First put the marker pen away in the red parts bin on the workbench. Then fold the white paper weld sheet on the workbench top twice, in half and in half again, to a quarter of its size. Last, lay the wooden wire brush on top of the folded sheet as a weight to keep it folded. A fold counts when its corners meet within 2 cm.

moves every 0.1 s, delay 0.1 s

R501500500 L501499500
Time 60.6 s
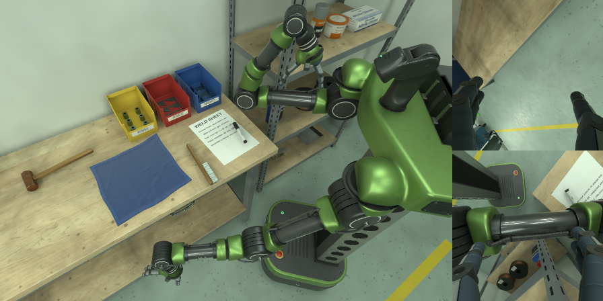C551 R570641446500600500402500520126t500425646i512574647m488574647e521664457 L430786305453588493587545478126t500575645i512426647m488426647e527724322

R501499500 L501498500
R501495500e500498500 L501495500e498494500
R502491500e500493500 L501490500e498489500
R502485501e500487501 L501484500e498484500
R502481501e500483501 L501479500e498479500
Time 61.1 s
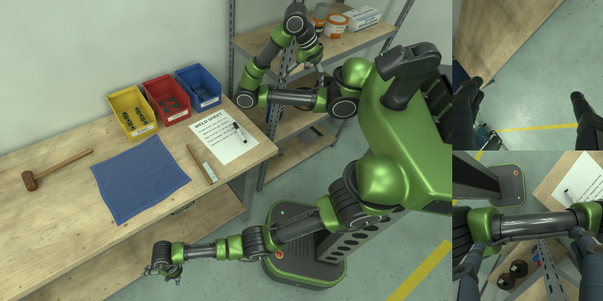C551 R570639446500600500402500520126t500425646i512574647m488574647e521662457 L430783305453588493587545478126t500575645i512426647m488426647e527721322

R502476501e500478500 L501475500e499476500
R501471500e500473500 L501471500e499474500
R501469500e500471500 L501469500e499473500
R501470500e500472500 L501469500e499473500
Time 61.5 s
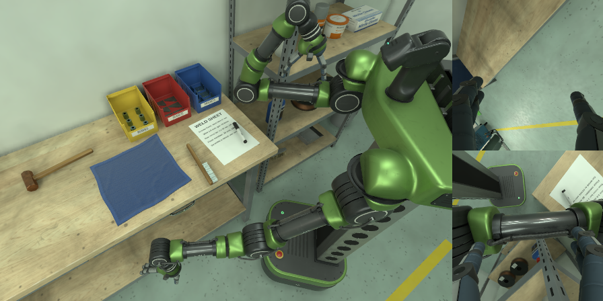C551 R570630447500600500402500520126t500425646i512574647m488574647e521653458 L430774305453588493587545478126t500575645i512426647m488426647e527714322

R502474500e500476500 L501473501e499473500
R502475500e500477500 L501474501e498473500
R501475500e500477500 L501474501e498473500
R501475500e500477500 L501474500e498473500
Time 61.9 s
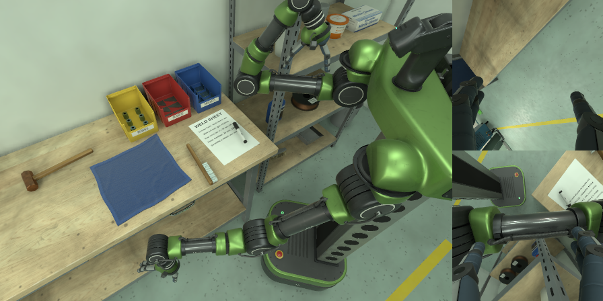C551 R570621446500600500402500520126t500425646i512574647m488574647e521644457 L430765305453588493587545478126t500575645i512426647m488426647e527705322

R501474500e500476500 L501473500e499473500
R502474501e500477500 L501474500e499473500
R502475501e500477500 L501474500e498473500
R502475501e500478500 L501474500e498473500
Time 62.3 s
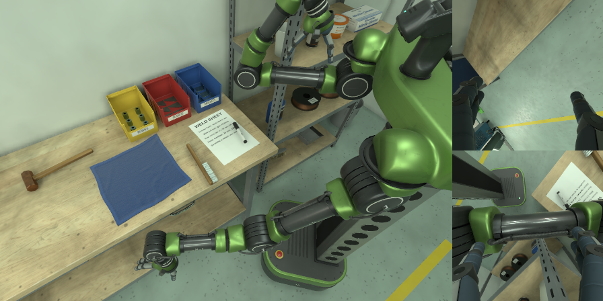C551 R570612446500600500402500520126t500425646i512574647m488574647e521635458 L430757305453588493587545478126t500575645i512426647m488426647e527696322

R501476500e500478500 L501474500e498473500
R501474500e500476500 L501473500e498473500
R501474500e500476500 L501473500e498473500
R502474500e500476500 L501473500e498473500
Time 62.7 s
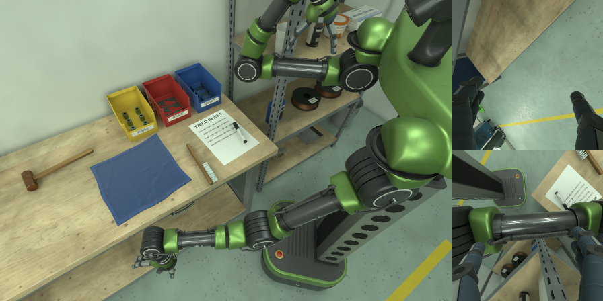C551 R569602446500600500402500520126t500425646i512574647m488574647e521626458 L430747305453588493587545478126t500575645i512426647m488426647e527688322

R502475500e500477500 L501474500e498473500
R502475500e500478500 L501475500e498473500
R502476501e500478500 L501475501e498473500
R501475501e500477500 L501474501e498473500
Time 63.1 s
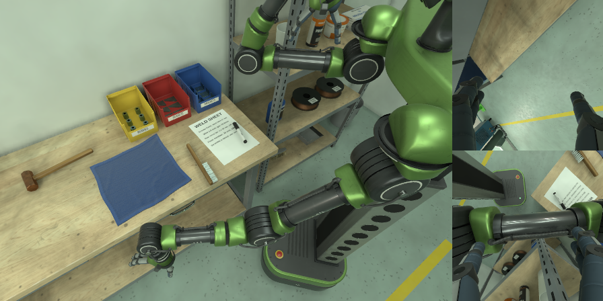C551 R570594446500600500402500520126t500425646i512574647m488574647e521618457 L430739305453588493587545478126t500575645i512426647m488426647e527679322

R501475501e500478500 L501474501e498473500
R501475500e500477500 L502474500e499473500
R502473500e500476500 L502473500e499472500
R502472500e500475500 L502472500e498471500
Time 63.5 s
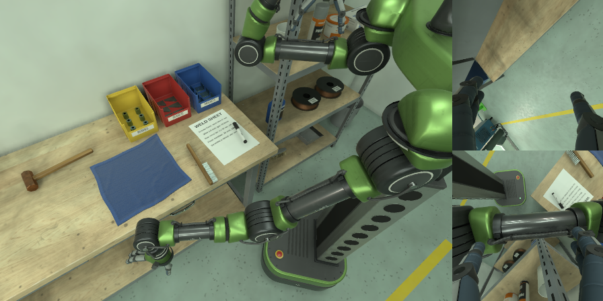C551 R569586446500600500402500520126t500425646i512574647m488574647e521609458 L430731305453588493587545478126t500575645i512426647m488426647e527671322

R502472500e500475500 L501471500e498471500
R502474500e500477500 L501473500e498472500
R502475500e500478500 L501474500e498472500
R502475501e500477500 L501474500e498472500
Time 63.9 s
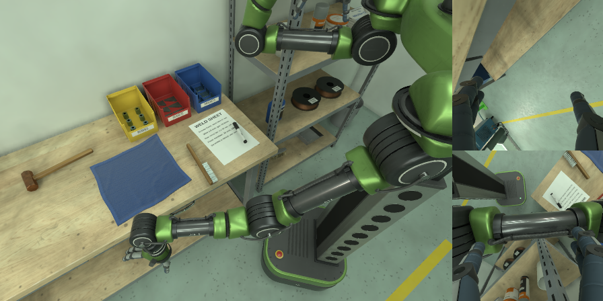C551 R570577446500600500402500520126t500425646i512574647m488574647e521600457 L430722305453588493587545478126t500575645i512426647m488426647e527662322

R501475501e500478500 L501474500e498472500
R501478501e501481500 L501477500e498472500
R502483500e501486500 L501482501e498475500
R502489500 L501488501e498482500
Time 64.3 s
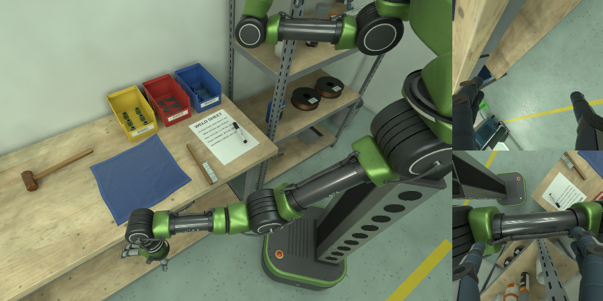C551 R569570447500600500402500520126t500425646i512574647m488574647e521593458 L430715305453588493587545478126t500575645i512426647m488426647e527653322

R502494500 L502493501e498490500
hold
hold
L501498500
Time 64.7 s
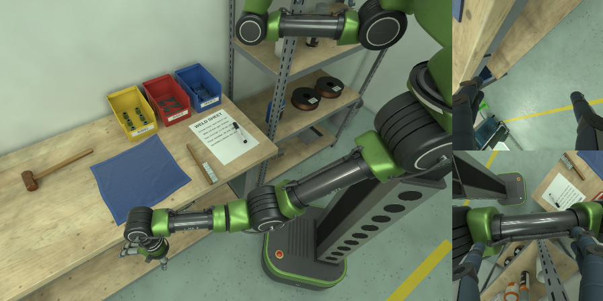C551 R569568446500600500402500520126t500425646i512574647m488574647e521592457 L430713305453588493587545478126t500575645i512426647m488426647e527651322

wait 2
R498501502500500489500t500508500i500492500m500492500 L511506510493503501500t500491500i500509500m500509500
R494504504501500477500t500512500i500488500m500488500 L522515521486506502500t500488500i500512500m500512500
R490508506502501463500t500511500i500489500m500489500 L537526535477511505500t500489500i500511500m500511500
R487511508503500455500t500510499i500490499m500490499 L547530544471515507500t500489500i500511500m500511500
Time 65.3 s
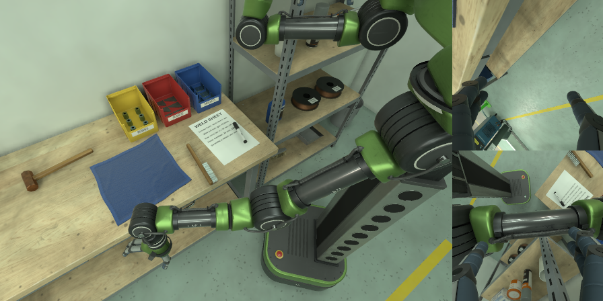C551 R569569447516599501403516521112t500435646i512564647m488564647e522603454 L434716309451586487585543470112t500565646i512436647m488436647e535657327

R485513508504499450500t500511500i500489500m500489500 L556531549469519509500t500489500i500511500m500511500
R484514508506498448500t500511500i500489500m500489500 L561528550469523511500t500489500i500511500m500511500
R483515507507496448500t500512500i500488500m500488500 L565524548471526512500t500489500i500511500m500511500
R482516506508494449500t500511500i500489500m500489500 L567521546473529512500t500498500i500499500m500499500
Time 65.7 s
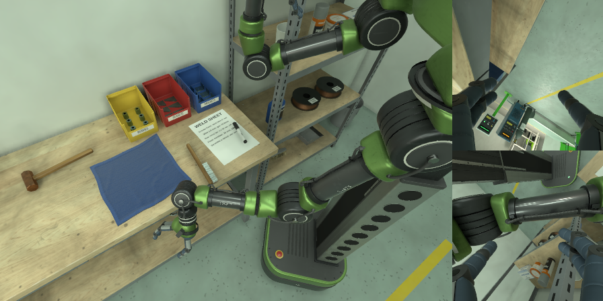C551 R564573450568573506428565522086t500447646i512551647m488551647e533631447 L451727325438573471570535438087t500552646i512449647m488449647e562671335

R480518506509492450500t500511500i500489500m500489500 L568518545476532512500t500494500i500505500m500505500
R478519506510490450500t500511500i500488500m500488500 L568516544478535511500t500498500i500503500m500503500
R476521506510487450500t500512500i500488500m500488500 L568513545480538510500t500496500
R475523507509485450500t500512500i500488500m500488500 L567510545482541510500t500497500i500504500m500504500
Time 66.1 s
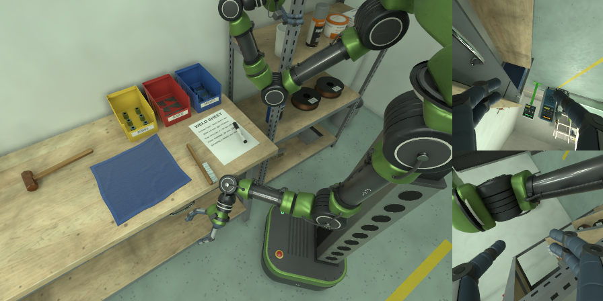C551 R557578453597513521481594528055t500463646i512535647m488535647e554655441 L477733342418554482532518407076t500547646i512454647m488454647e589675329

R474525507509483451500t500502500i500499500m500499500 L566507546485543509500t500491499i500507499m500507499
R473527507508482452500t500508498i500494499m500494499 L565505547487544509500t500498500i500502500m500502500
R471529506507480453500t500504500i500496500m500496500 L563502549488545508500t500494500i500505500m500505500
R470531506506478453500t500505500i500495500m500495500 L561500551490545508500t500503500i500499500m500499500
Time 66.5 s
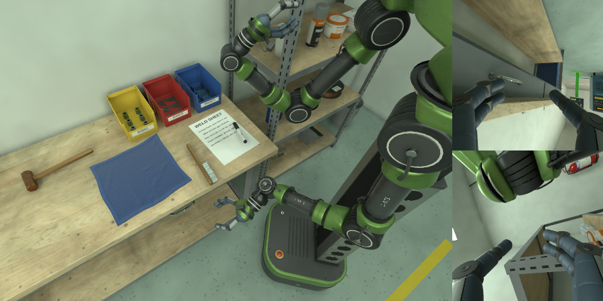C551 R548585455585463537523590537042t500471645i512530647m488530647e581670438 L496735357412546512488503401067t500542646i512458647m488458647e606672312

R468534506504476453500t500504499i500496499m500496499 L558497553492545507500
R468537506501474454500t500513496i500490497m500490497 L556496555494543507500
R467540506498473455500t500503499i500497499m500497499 L551494560497541506500
R467543506495473455500t500506499i500495499m500495499 L544492562499537506500
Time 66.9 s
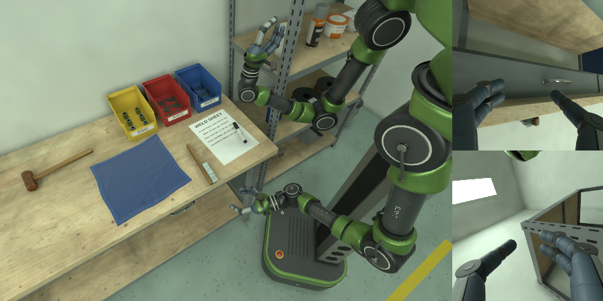C551 R534597458533423555556562554023t500480643i512521645m488521645e609675437 L517733379427542555436490423069t500544646i512458647m488458647e608668298

R467546506492473456500t500494503i500504502m500504502 L534492556501529504500
R467549505489473456500t500494502 L524493546502521503500
R468553504484473457500 L513495529502512502500
R470553503482476460500 L506497515501506501500
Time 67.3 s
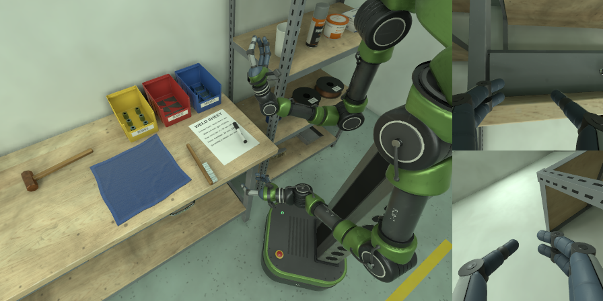C551 R523611460481425563563540567031t500475645i512524647m488524647e632673437 L527731395443539572419488443070t500544645i512457646m488457646e604669297

R480538502486483472500
R490520501
R497507500497497494500
hold
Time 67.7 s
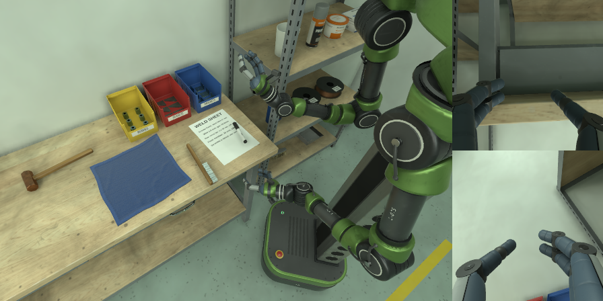C551 R515624460449445566561531573033t500474645i512525647m488525647e640671437 L528731397445538575417487446070t500544645i512457646m488457646e604669297

hold
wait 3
R501499500
R501498500
hold
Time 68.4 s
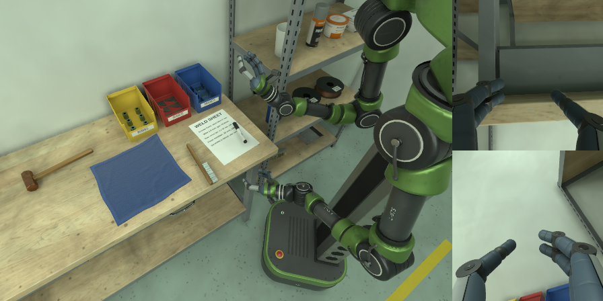C551 R515624460448446566561531573033t500474645i512525647m488525647e640671437 L528731397445538575417487445070t500544645i512457646m488457646e604669297

hold
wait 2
R499501500499499500500
R496504501497498498500
R492510503493495496500
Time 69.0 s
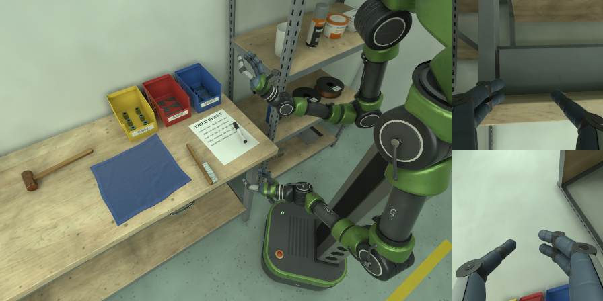C551 R515624460447447566561531573033t500474645i512525647m488525647e640671437 L528731397445538575417487445070t500544645i512457646m488457646e604669297

R487517504489492493500
R483525505484490490500
R479533504478488487500
R478541503473486484500
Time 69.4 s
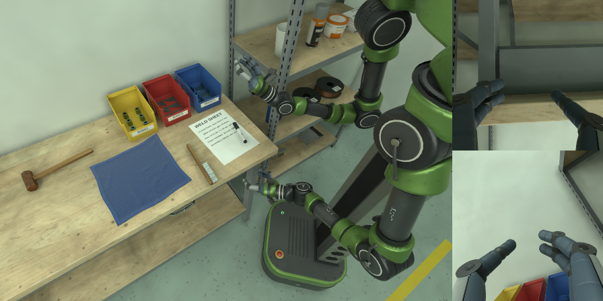C551 R510631462437461568557536574033t500474645i512525647m488525647e640671436 L528731397445538575417487445070t500544645i512457646m488457646e604669297

R478548500468485482500
R481556497464485480500
R484562493460486477500
R486565489461488474500
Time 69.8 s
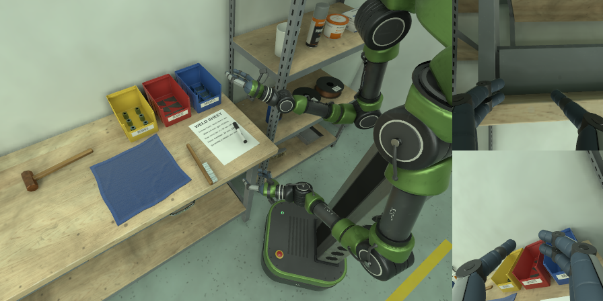C551 R502648462422501562554551567033t500474645i512525647m488525647e640671435 L528731397445538575417487445070t500544645i512457646m488457646e604669297

R488562488467492471500
R490558488474495469500
R494552490480496468500
R500547490482497467500
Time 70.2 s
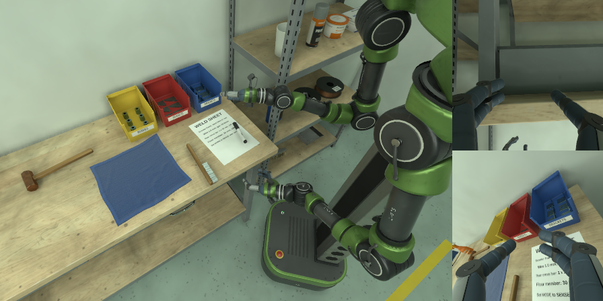C551 R498671457425548546566553553034t500474645i512525647m488525647e634673435 L528731397445538575417487445070t500544645i512457646m488457646e604669297

R506542490484498467500
R512537490485499468500
R517531491486501470500
R521525492487502472500
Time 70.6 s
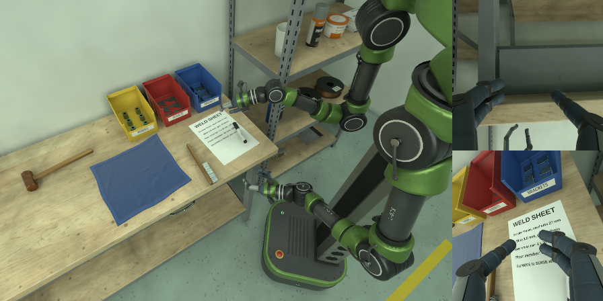C551 R500686454449579532582534546034t500474645i512525647m488525647e623674435 L528731397445538575417487445070t500544645i512457646m488457646e604669297

R523519493489502474500
R523514494490502476500
R522509495492502479500
R519506497493502482500
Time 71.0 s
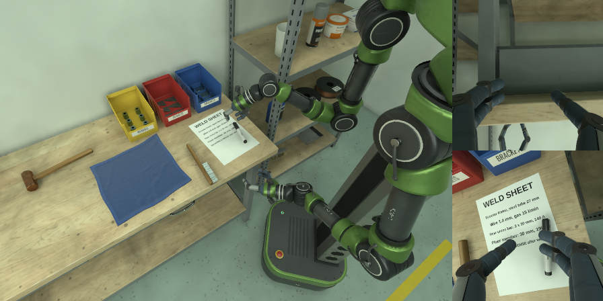C551 R509693451478595521591512540034t500474645i512525647m488525647e616675436 L528731397445538575417487445070t500544645i512457646m488457646e604669297

R516503497495502486500
R513501498496502489500
hold
hold
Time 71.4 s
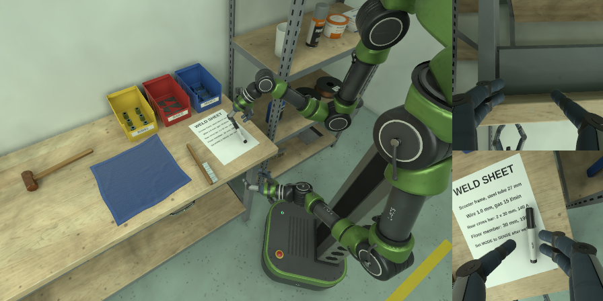C551 R513694450492598516592501538034t500474645i512525647m488525647e612675437 L528731397445538575417487445070t500544645i512457646m488457646e604669297

R502500500
hold
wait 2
R501502499
R501513499
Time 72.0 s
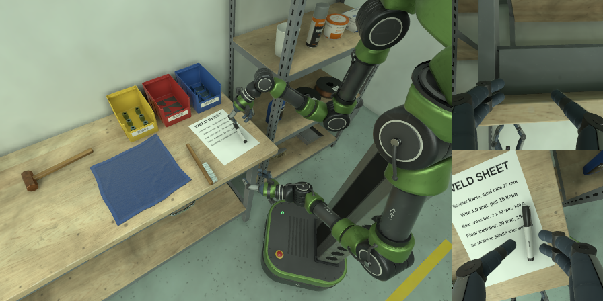C551 R514695450493598516592500538034t500474645i512525647m488525647e612675437 L528731397445538575417487445070t500544645i512457646m488457646e604669297

R501527498
R501537499
R501540499500500500500
R501536499
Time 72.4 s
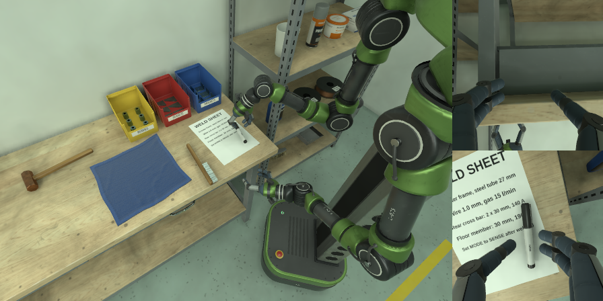C551 R514707450494598516593500538034t500474645i512525647m488525647e615675436 L528731397445538575417487445070t500544645i512457646m488457646e604669297

R501530499
R501519500
hold
hold
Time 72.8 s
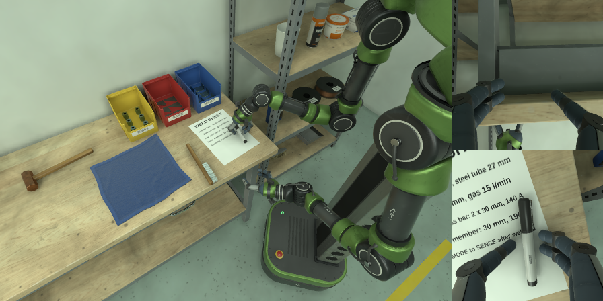C551 R514713450493598516592500538033t500474645i512525647m488525646e617675436 L528731397445538575417487445070t500544645i512457646m488457646e604669297

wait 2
R501500500t500502499i500498499m500499500
R501499500t500505499i500496499m500497500
Rt500508498i500493498m500494499
Rt500510497i500492498m500492498
